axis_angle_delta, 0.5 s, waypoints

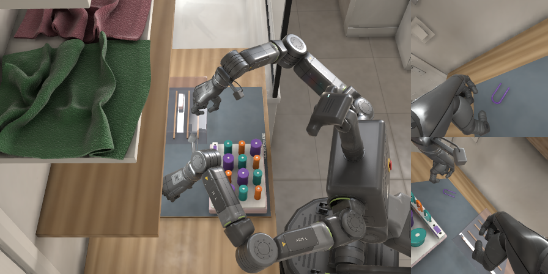R 621 -60 1002, 0 0 -100, 86 50 0, 4, tips 17 33 106, 18 61 108, 6 43 74, -10 40 66, -22 39 59. L 661 217 920, 3 -4 -100, -89 -47 -1, 26, tips 16 -18 106, 16 -75 107, 6 -43 74, -10 -40 66, -21 -39 60. Base. Camera 345 879 2328, 16 -53 -83, -97 -24 -3

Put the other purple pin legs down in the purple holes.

right position: -0.1 -0.1 0.1; rotation: 0.75 0.62 -0.23 0.6; gripper: 0.5; thumb: 0.1 0.0 0.0; index: 0.0 -0.1 0.0; middle: 0.0 0.0 -0.1; ring: 0.0 0.0 0.0; little: 0.0 0.0 -0.1
left position: 5.6 -4.3 -4.0; rotation: -0.04 -0.03 1.00 26.7; gripper: 2.7; thumb: 0.0 0.1 0.0; index: 0.0 -0.1 0.0; middle: 0.0 0.0 0.0; ring: 0.0 0.0 0.0; little: 0.0 0.0 0.0
base: 0.0 0.0 0.0
